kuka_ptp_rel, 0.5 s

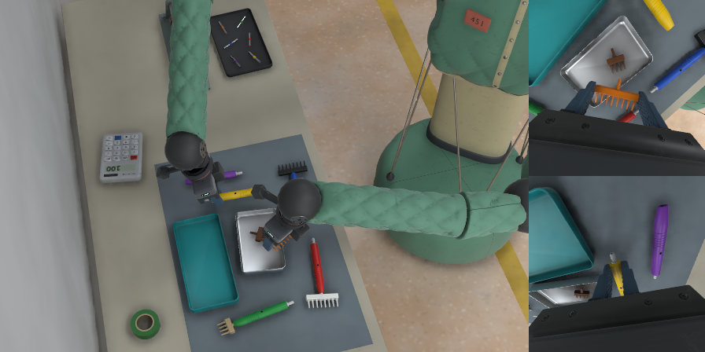R joints -57 130 38 88 128 -70 -109, 811 -444 36, -15 21 -97, -80 -60 0, 17. L joints 80 1 -71 68 -97 92 -45, 854 -257 64, -8 -24 -97, -95 33 0, 71. Torso joints 556. Camera 1620 117 1555, -49 -26 -83, -44 90 -2

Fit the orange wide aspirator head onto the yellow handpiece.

R: PTP_REL {A1 2.71, A2 -0.12, A3 -1.85, A4 1.56, A5 1.73, A6 3.84, A7 16.55}
R: GRIP(0.0)
L: PTP_REL {A1 0.19, A2 -0.19, A3 -0.20, A4 -0.23, A5 -0.50, A6 -0.28, A7 1.41}
L: GRIP(61.4)
